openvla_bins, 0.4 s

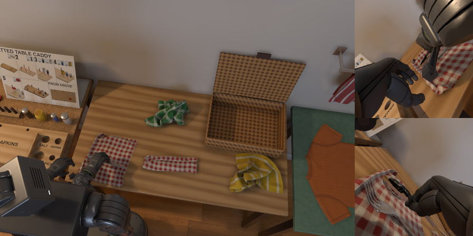R -362 195 1442, 31 2 95, 22 -97 -5, 0, tips 12 40 102, 20 38 104, 4 40 105, -11 38 102, -23 40 91. L -507 239 1383, 14 23 96, -52 84 -13, 29, tips 13 -18 104, 18 -60 105, 3 -60 106, -10 -60 103, -23 -62 92. Base. Camera 1420, 1 -45 -89

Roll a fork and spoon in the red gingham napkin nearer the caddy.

128 133 139 130 130 128 0 128 128 128 128 128 128 128 128 128 128 128 128 128 128 128 128 128 128 128 128 128 91 128 128 128 128 128 128 128 128 128 128 128 128 128 128 128 128 128 128
